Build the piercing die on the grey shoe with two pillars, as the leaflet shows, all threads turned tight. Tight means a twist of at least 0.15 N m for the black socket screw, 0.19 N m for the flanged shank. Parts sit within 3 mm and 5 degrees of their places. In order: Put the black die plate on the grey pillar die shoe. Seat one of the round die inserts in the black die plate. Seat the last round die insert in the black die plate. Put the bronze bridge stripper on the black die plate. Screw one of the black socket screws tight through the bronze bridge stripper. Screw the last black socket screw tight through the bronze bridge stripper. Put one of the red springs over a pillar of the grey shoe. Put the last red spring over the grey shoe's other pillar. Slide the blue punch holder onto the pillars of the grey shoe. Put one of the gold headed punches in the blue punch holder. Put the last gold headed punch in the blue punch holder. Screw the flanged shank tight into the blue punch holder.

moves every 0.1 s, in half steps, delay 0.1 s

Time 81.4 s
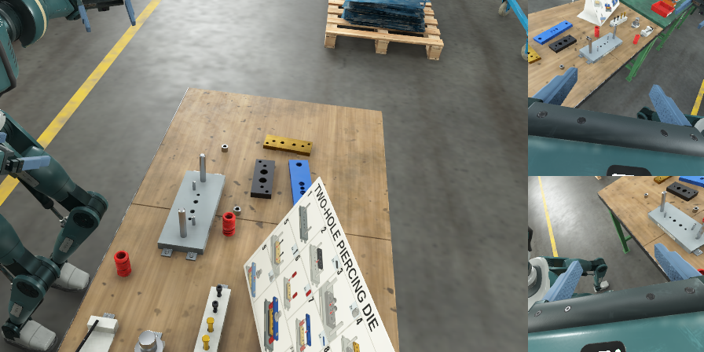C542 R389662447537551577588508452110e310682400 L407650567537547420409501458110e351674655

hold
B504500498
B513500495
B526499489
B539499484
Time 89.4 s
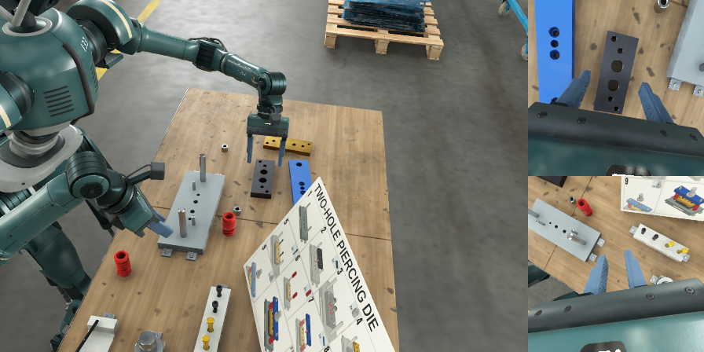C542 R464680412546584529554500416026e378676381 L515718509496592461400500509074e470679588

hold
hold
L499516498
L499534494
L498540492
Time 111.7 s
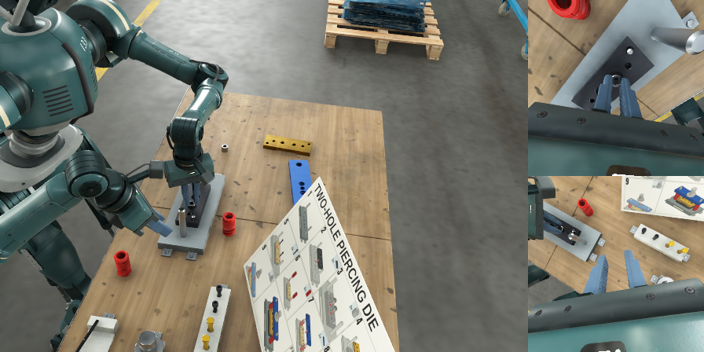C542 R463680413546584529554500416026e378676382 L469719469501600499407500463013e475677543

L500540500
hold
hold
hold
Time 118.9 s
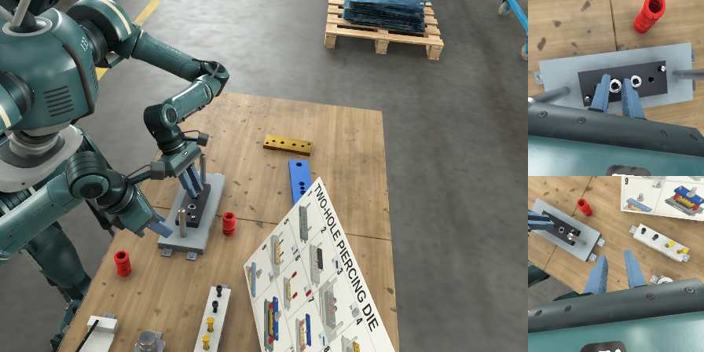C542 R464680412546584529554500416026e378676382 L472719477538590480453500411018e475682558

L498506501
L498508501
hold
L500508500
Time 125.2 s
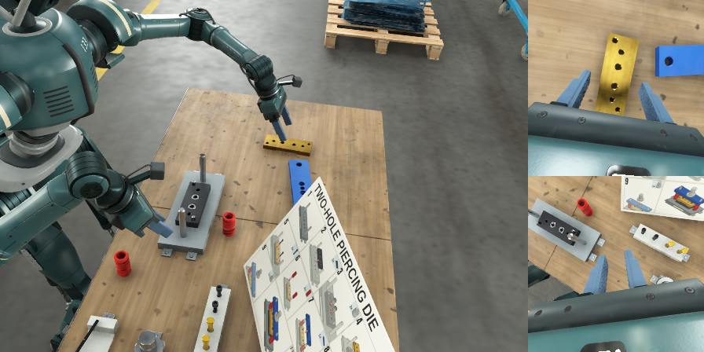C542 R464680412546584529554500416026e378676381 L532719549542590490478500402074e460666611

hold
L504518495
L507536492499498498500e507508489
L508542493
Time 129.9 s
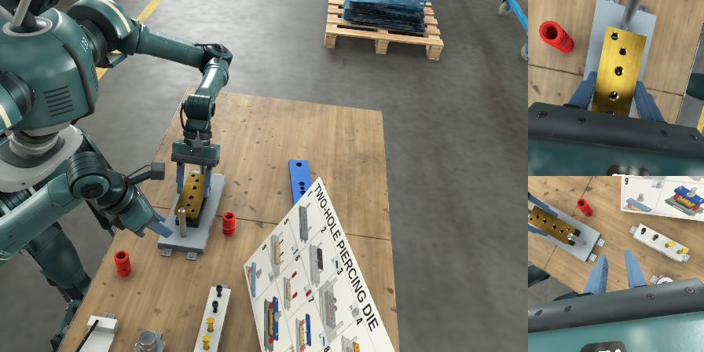C542 R464680412546584529554500416026e378676382 L470716473494590457401500514056e477675571

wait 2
L500496500
L500500500497500499500
L500504500
L499506503
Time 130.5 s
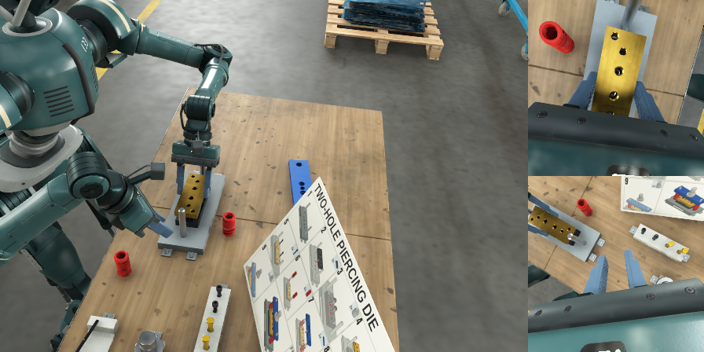C542 R464680412546584529554500416026e378676382 L470716472494590456401500514056e477675571

L499506503499500498500
L501506502
L500504500
L500508500
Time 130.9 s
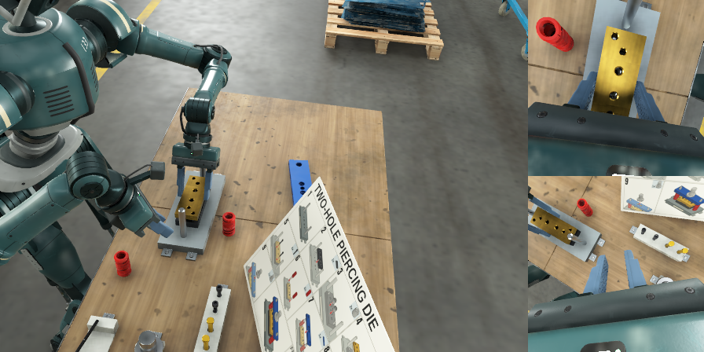C542 R464680412546584529554500416026e378676382 L470718473495590456401501514056e476676572

L500506500
L497504499
L497504499
hold
hold
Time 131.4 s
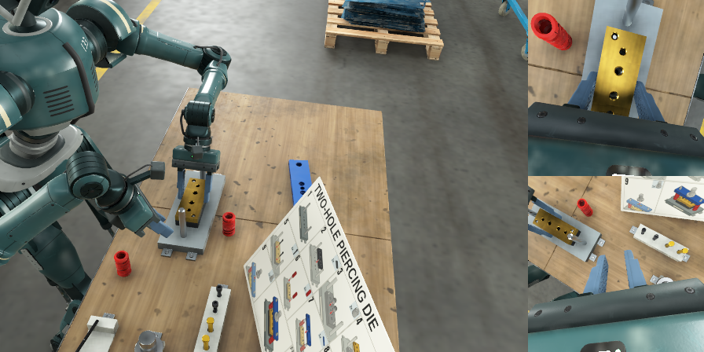C542 R464680412546584529554500416026e378676382 L470720473495590456401501514056e476677572

R517510497496490505500 L499504498500500500516
R534520492493478511500 L500500500
R545526490488466516500
R545528490484458516500 L501496502
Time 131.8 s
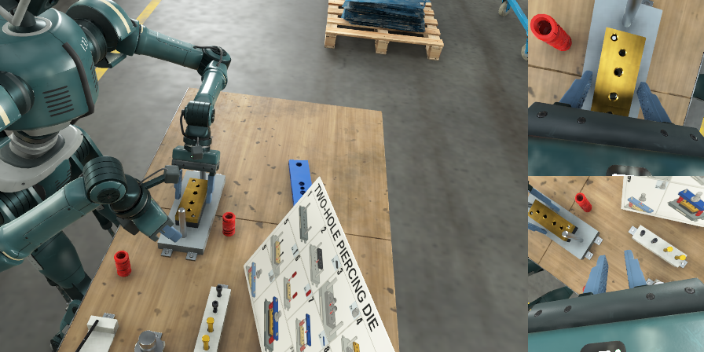C542 R469683411538587531563500422026e383676383 L470720472494590456401501514072e476677572

R543530491480452518500e575466522 L501478502
R540530489479452516500e566456520 L503454505498498501500
R536530486477452513500e559452519 L517436522497494499500
R536532486474452510500e553462525 L534428543497488499500
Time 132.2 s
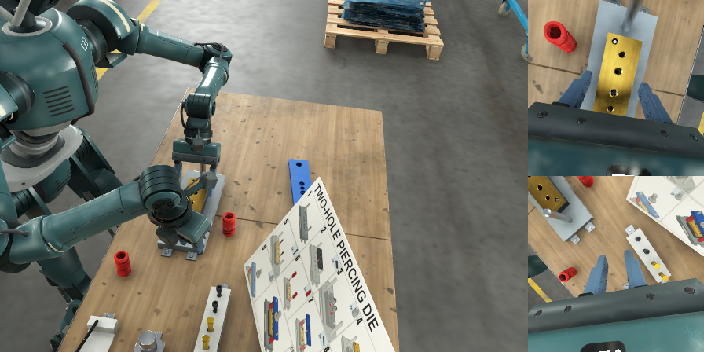C542 R478690409515595527586500450026e400669388 L471713474495589455401500513072e476675572

R536534486473452509500 L548428560497484502500
R536540486474452508500 L557434571495482503500
R533546486475456505500 L562442577494480501500
R528552489478460501500 L564448581493478499500
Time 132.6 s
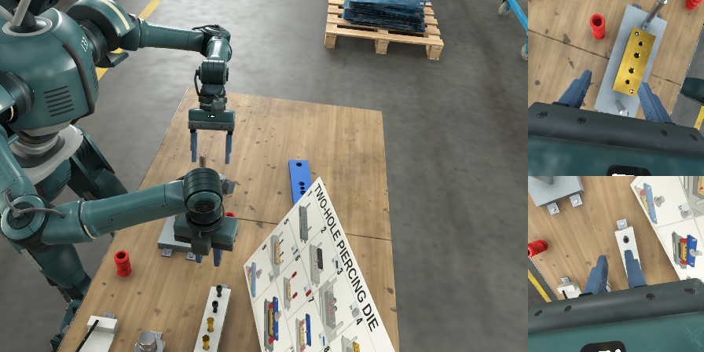C542 R486698406501599510599500484026e412663395 L482698488500587452400500500072e475668585

R517552493484472500500 L565452582493478499500
R507544496491484500500 L567454581493478499500
R502524499 L566458580496480500500
R500508500 L559462575497484499500
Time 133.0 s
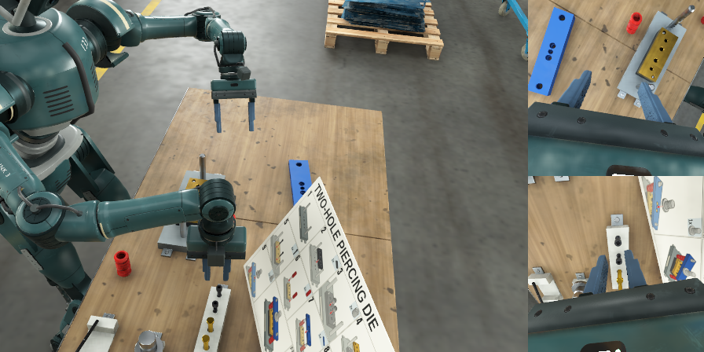C542 R490709404500600500600500503026e415664399 L497687506509585447401500483072e468662601

L547472558497490499500
L532482539498494501500
L515492519
L506496506
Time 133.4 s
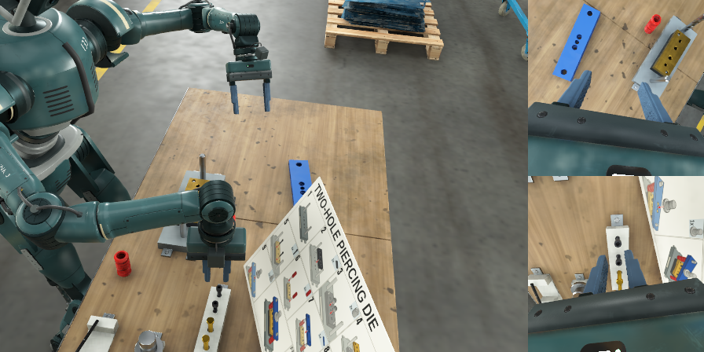C542 R490709404500600500600500502026e415665399 L506681518513584447403499476072e463659609

hold
hold
R505518504499500498500
R507536508
R506540506
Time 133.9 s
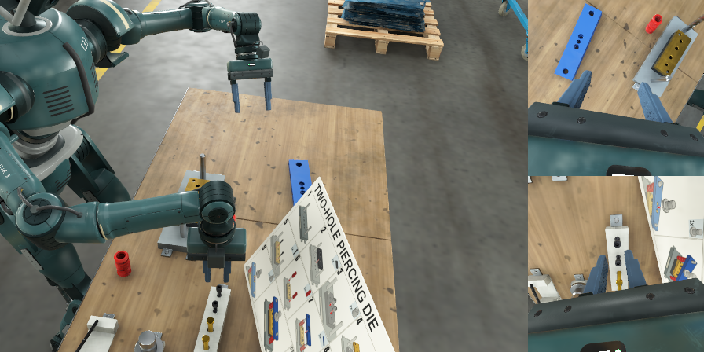C542 R490710405501600500600499502026e415665399 L506681518513584447403499476072e463659609

R504534502
R501530502502498499500
R501524502
R500512500
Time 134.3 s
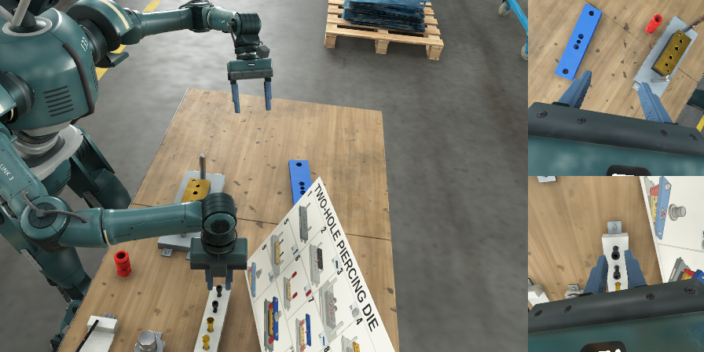C542 R491718406501600500600499503026e415669400 L506681518513584447403499476072e463659609

hold
R500500500
hold
R500500500500500500474
hold
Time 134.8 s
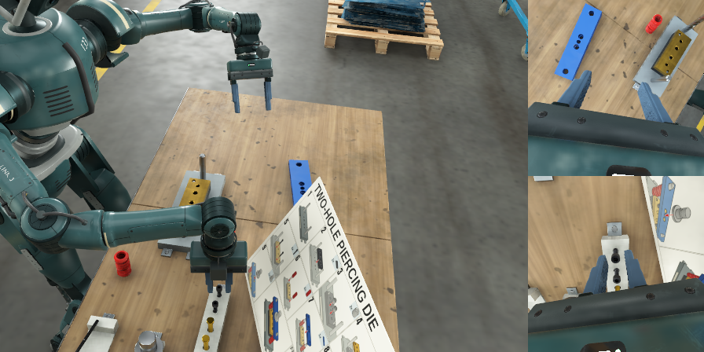C542 R491720406501600500600499503026e415669400 L506681518513584447403499476072e463659609

hold
hold
hold
hold
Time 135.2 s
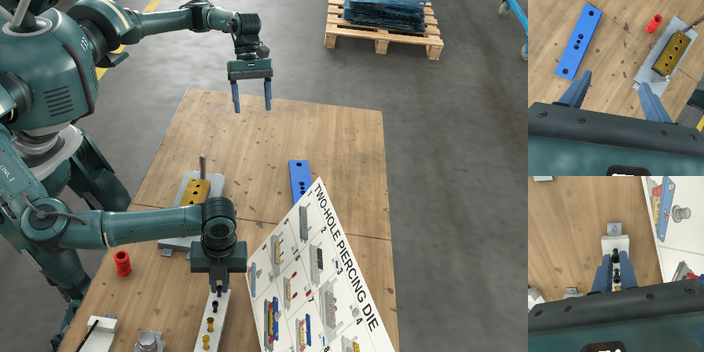C542 R491720406501600500600499503012e415669400 L506681518513584447403499476072e463659609

R500482500
R499462503
R497448518500490500500
R491446540500476500500
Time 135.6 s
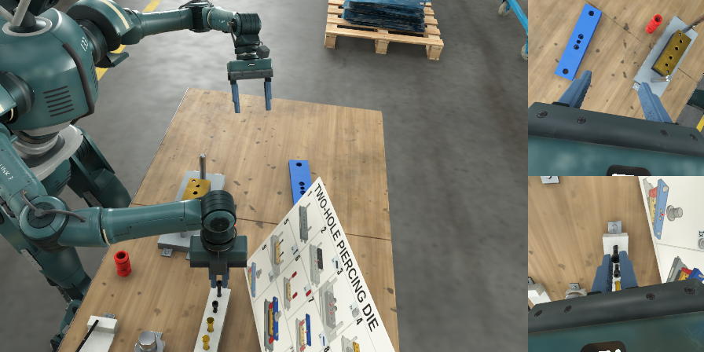C542 R491715406501600500600499504012e415668400 L506681518513584447403499476072e463659609

R483452572500458500500
R477462596498442501500
R475472609499430503500
R474480612501426502500e518488515
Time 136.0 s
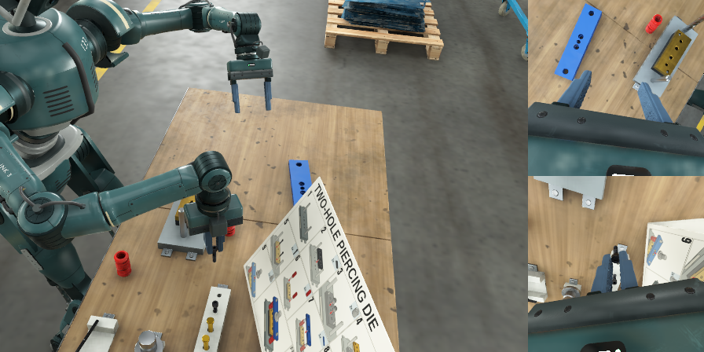C542 R486705424501600499592499540012e416665399 L506681518513584447403499476072e463659609

R475486609501424502500e520488519
R475490606501422502500e523490524
R475494609501420502500e527480528
R474494607500422500500e529476532
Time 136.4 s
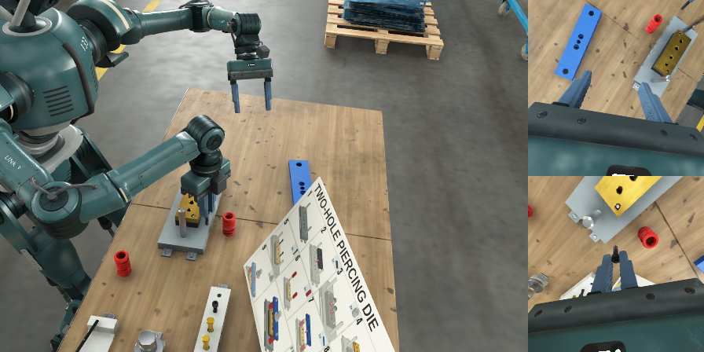C542 R481702448500600500553500585012e420663403 L506681518513584447403499476072e463659609

R473498610500426500500
R474502612501430502500
R475508606501440502500
R479512593500454500500
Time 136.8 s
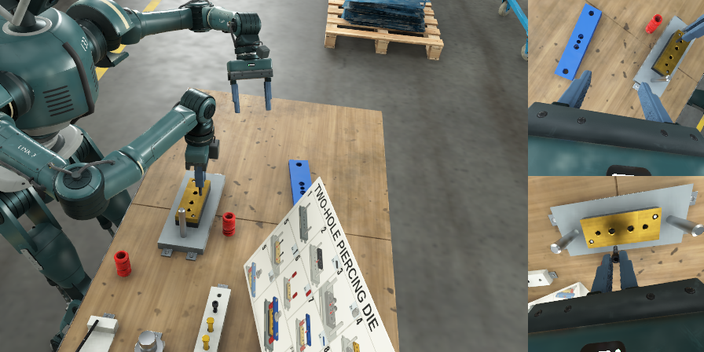C542 R475702472500600499500501600012e428659413 L506681518513584447403499476072e463658609

R486518563502472499500 L500500500
R492522534502486499500
R496514514500494500500
R499504503
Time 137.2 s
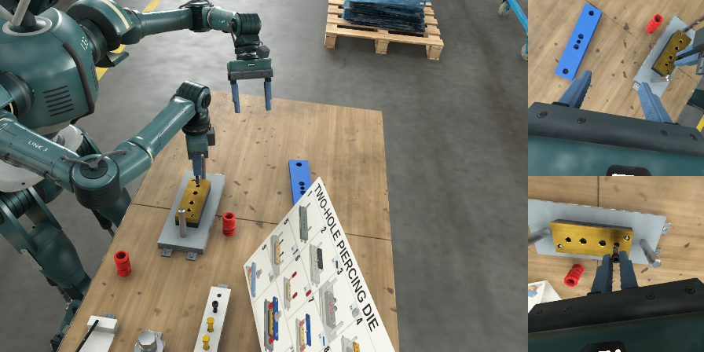C542 R472706484501600500481501598012e432661421 L506681518513584447403499476072e463658609

hold
hold
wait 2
R500504500503500501500
R500510500
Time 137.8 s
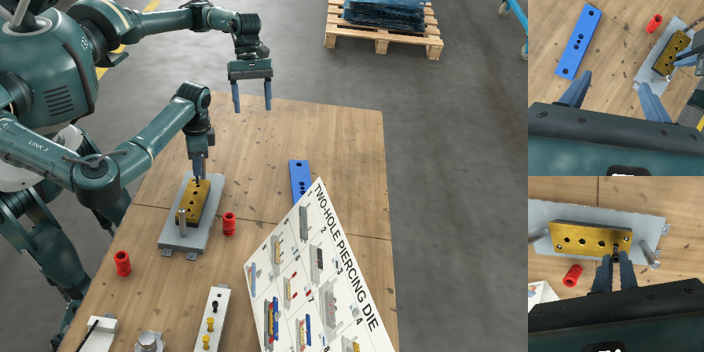C542 R472706485501600500480501598012e432661422 L506681518513584447403499476072e463658609

R500512500502500499500
R500510500
R500510500
R500510500
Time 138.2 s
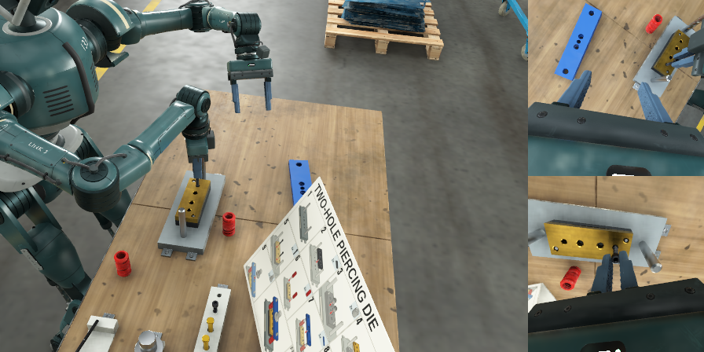C542 R472709485501600501480499598012e431663421 L506681518513584447403499476072e463658609

R500510500
R500510500
R500510500
R502510499
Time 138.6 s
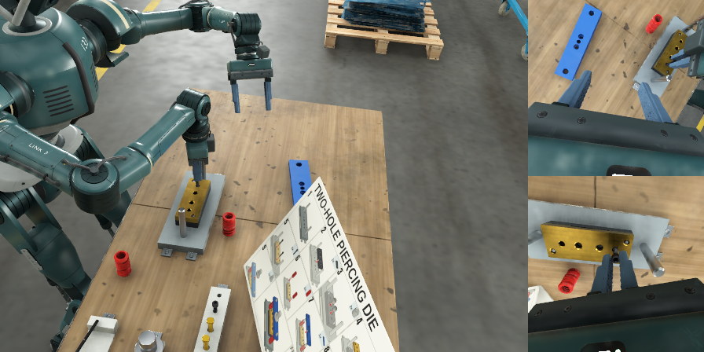C542 R472711485501600501480499598012e431664421 L506681518513584447403499476072e463658609

R502510499
R500510500
R500510500
R500510500
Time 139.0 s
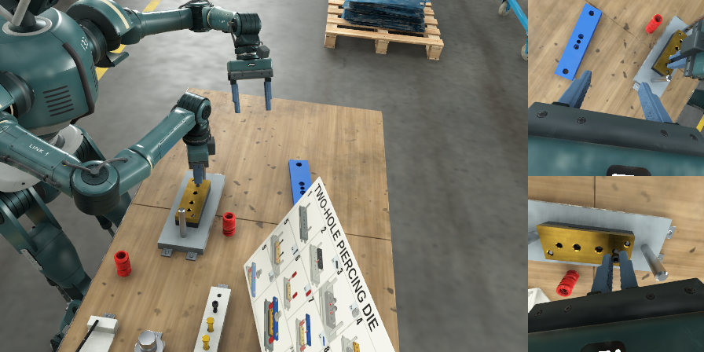C542 R472713485501600501480499598012e431665421 L506681518513584447403499476072e463658609

R500510500
R500510500
R500510500
R500510500
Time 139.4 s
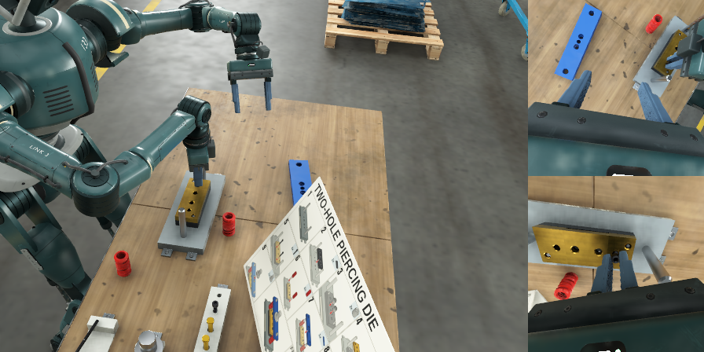C542 R472716484501600501480499598012e431666421 L506681518513584447403499476072e463658609

R500510500
R500510500
R500500500
hold
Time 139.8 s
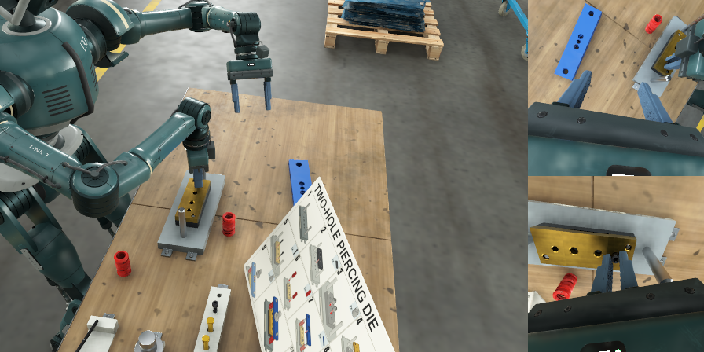C542 R472716484501600501480499598012e431666421 L506681518513584447403500476072e463658609

hold
hold
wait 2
R500500500500544500500
R500500500501590502500
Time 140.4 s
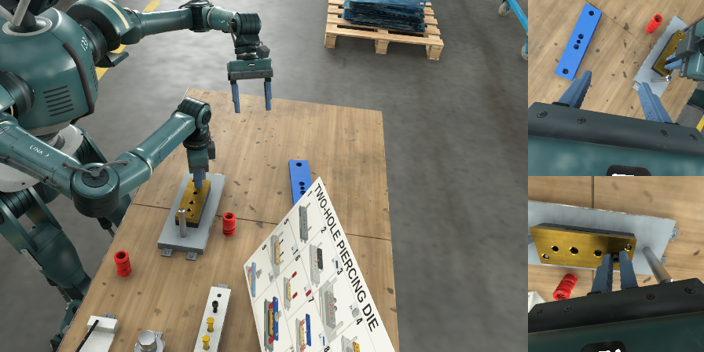C542 R472716484501600501480499598012e431666421 L506681518513584447403499476072e463658609

R500500500501604502500
R500500500500604500500
R500500500500604500500
R501500502501606502500e496522505
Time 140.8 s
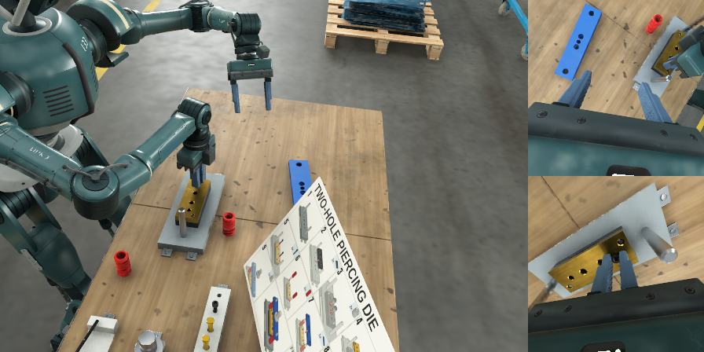C542 R472716484501600501551499586012e430668422 L506681518513584447403499476072e463658609

R501500502501606502500
R501500502500604500500
R501500502500606500500
R501500502502606499500
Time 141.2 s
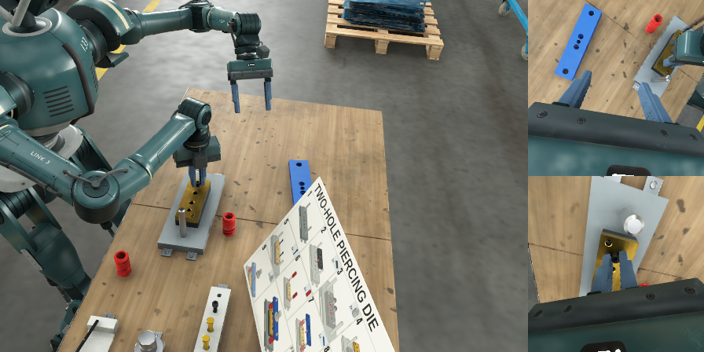C542 R472716484500600501597500523012e430672423 L506681518513584447403500476072e463659609

R501500502502604499500e498504501
R502500503500606500500
R504500502500606500500e499504503
R504500502502606499500e502490496
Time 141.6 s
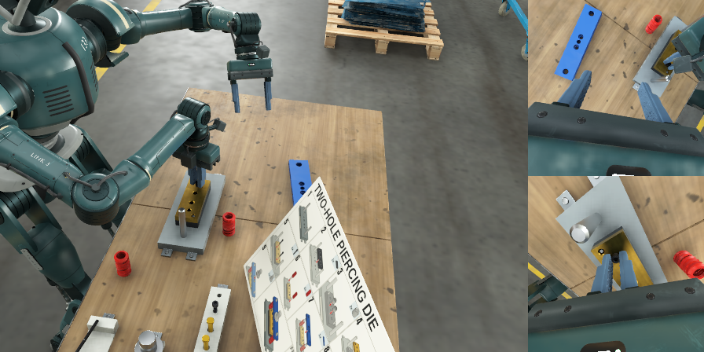C542 R472716484500600500584500446012e429674423 L506681518513584447403500476072e463658609

R504500502502604499500
R504500502502600499500
R503500501502576499500e500500500
R503500501502550499500e504484495
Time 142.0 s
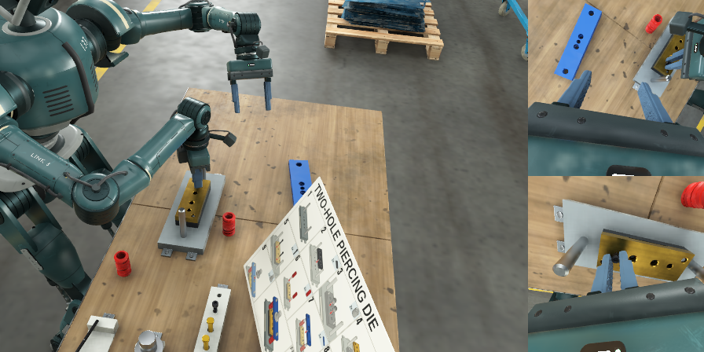C542 R472717484500600501520500402012e429675423 L506681518513584447403500476072e463658609

R503500501500538500500
R504500500500534500500
R504500500502534499500
R504500500502540499500
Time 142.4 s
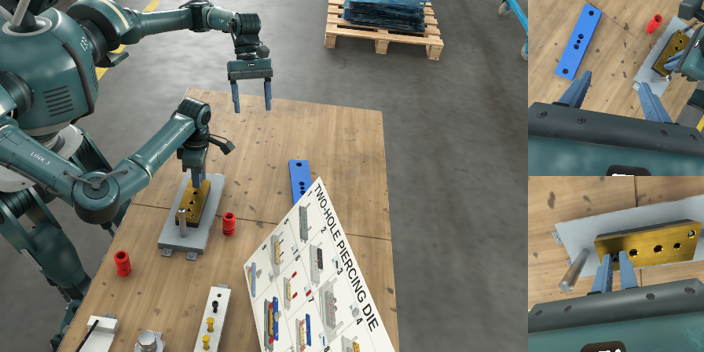C542 R472717484500600501487501401012e429673423 L506681518513584447403500476072e463658609

R504500500500564500500
R504500500500592500500e500498500
R504500500500602500500
R504500500500606500500
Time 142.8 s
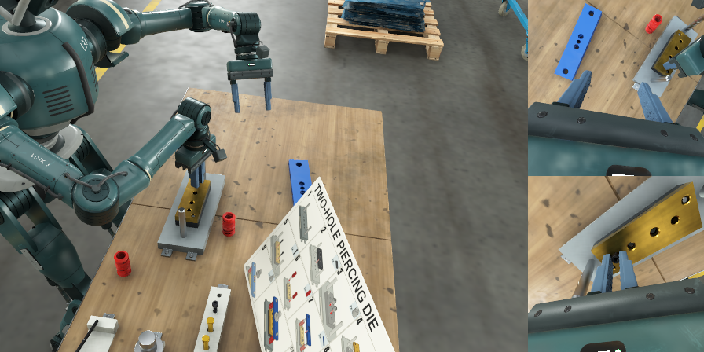C542 R472717485500600501442501418012e429674423 L506681518513584447403500476072e463658609

R503500498500606500500e503492498
R503500498500606500500
R502500499498606501500
R502500499498598501500
